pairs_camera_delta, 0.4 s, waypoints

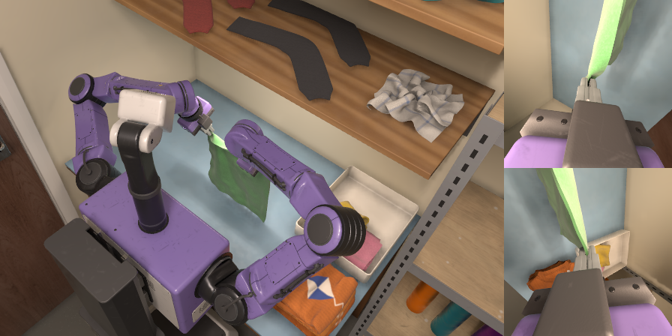R 34 -2 1210, 25 32 91, 59 -80 11, 5. L -134 -116 1297, 25 32 91, -59 80 -12, 4. Base. Camera 1189, 4 -64 -76

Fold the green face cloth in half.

R: position x=+28 y=-7 z=+44 rotation rx=+0.2 ry=+0.2 rz=-0.2 grip=-5 | L: position x=+26 y=-6 z=+44 rotation rx=+0.1 ry=+0.1 rz=+0.0 grip=+2 | base forward=+0 left=+0 turn_left=+0.0
